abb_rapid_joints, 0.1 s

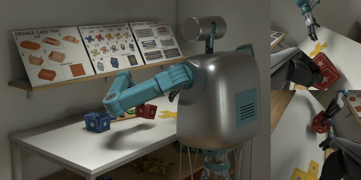R joints 118 71 -124 131 77 -39 -6, 413 -229 124, 13 -12 -98, 43 90 -5, 96, tips 15 -28 114, 21 121 114, 4 122 115. L joints 62 38 -55 107 84 -66 -26, 463 67 137, 3 -14 -99, -16 98 -14, 0, tips 15 -40 124, 21 -52 126, 4 -53 125. Torso joints 281. Base. Camera -1038 1564 740, 70 -68 -24, -69 -72 1
T_ROB_R: MoveAbsJ [117.6,71.3,-124.1,130.5,77.4,-39.1,-6.0], vmax, fine, tool0;
T_ROB_R: g_MoveTo 96.0;
T_ROB_R: Set_thumb [15.3,-27.6,113.9];
T_ROB_R: Set_index [21.4,120.9,114.1];
T_ROB_R: Set_middle [3.9,121.6,115.1];
T_ROB_L: MoveAbsJ [62.3,38.2,-54.9,107.2,83.9,-65.7,-25.8], vmax, fine, tool0;
T_ROB_L: g_MoveTo 0.0;
T_ROB_L: Set_thumb [15.2,-40.3,124.1];
T_ROB_L: Set_index [20.9,-51.8,125.6];
T_ROB_L: Set_middle [3.7,-52.6,125.2];
Set_torso [281.0];
Set_base [0.0,0.0,0.0];

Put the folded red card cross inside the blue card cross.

T_ROB_R: MoveAbsJ [117.4,71.2,-124.1,130.5,77.1,-39.0,-5.9], vmax, fine, tool0;
T_ROB_R: Set_thumb [14.7,-28.3,113.7];
T_ROB_L: MoveAbsJ [64.7,40.4,-55.0,113.4,77.9,-64.8,-10.1], vmax, fine, tool0;
T_ROB_L: Set_thumb [16.4,-51.8,120.0];
T_ROB_L: Set_index [20.2,-43.1,122.3];
T_ROB_L: Set_middle [4.3,-49.4,123.8];
Set_torso [281.9];
Set_base [0.0,0.2,0.0];
